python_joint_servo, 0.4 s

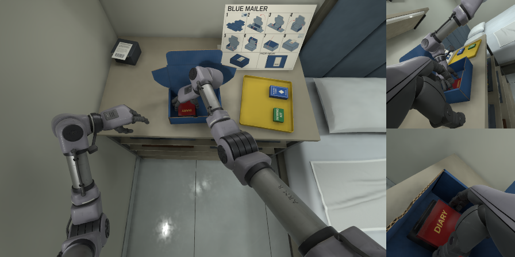R joints 48 -12 39 28 -79 -78, 617 -37 838, 0 0 -100, 11 99 0, 89, tips 15 -5 124, 25 98 125, 5 99 125, -12 42 60, -27 38 55. L joints 15 15 113 66 -92 -45, 491 166 974, 11 -32 -94, -32 89 -34, 40, tips 15 -9 124, 24 -84 126, 5 -43 74, -11 -40 66, -27 -38 59. Torso joints 489. Base. Head -9 69. Camera 215 -8 1576, 36 -5 -93, -15 -99 0
right.servo_j([0.843, -0.218, 0.683, 0.486, -1.381, -1.363])
right.gripper.move(0.089)
right.move_thumb(0.015, -0.005, 0.124)
right.move_index(0.025, 0.098, 0.125)
right.move_middle(0.005, 0.099, 0.125)
right.move_ring(-0.012, 0.042, 0.060)
right.move_little(-0.027, 0.038, 0.055)
left.servo_j([0.258, 0.260, 1.972, 1.159, -1.599, -0.794])
left.gripper.move(0.040)
left.move_thumb(0.015, -0.009, 0.124)
left.move_index(0.024, -0.084, 0.126)
left.move_middle(0.005, -0.043, 0.074)
left.move_ring(-0.011, -0.040, 0.066)
left.move_little(-0.027, -0.038, 0.059)
torso.move(0.489)
base.move(0.000, 0.000, 0.000)
head.move(-0.150, 1.200)

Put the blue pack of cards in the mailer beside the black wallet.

right.servo_j([0.794, -0.227, 0.939, 0.459, -1.557, -1.255])
right.move_middle(0.005, 0.100, 0.125)
right.move_ring(-0.011, 0.040, 0.066)
right.move_little(-0.027, 0.038, 0.059)
left.servo_j([0.259, 0.259, 1.972, 1.158, -1.599, -0.794])
left.move_thumb(0.015, -0.008, 0.124)
left.move_ring(-0.012, -0.040, 0.066)
head.move(-0.149, 1.200)
